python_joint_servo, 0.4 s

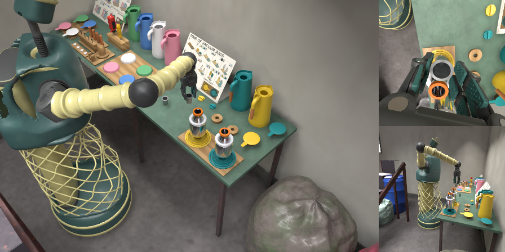R joints 120 30 55 105 -68 -66 -39, 726 -79 297, 1 1 -100, 98 18 1, 41. Torso joints 698. Base. Camera 471 -1505 1665, 12 65 -75, 98 -19 -1
arm.servo_j([2.102, 0.530, 0.955, 1.826, -1.183, -1.158, -0.674])
arm.gripper.move(0.041)
torso.move(0.698)
base.move(0.000, 0.000, 0.000)

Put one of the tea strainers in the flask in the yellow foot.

arm.servo_j([2.146, 0.623, 0.945, 1.762, -1.150, -1.248, -0.749])
arm.gripper.move(0.001)
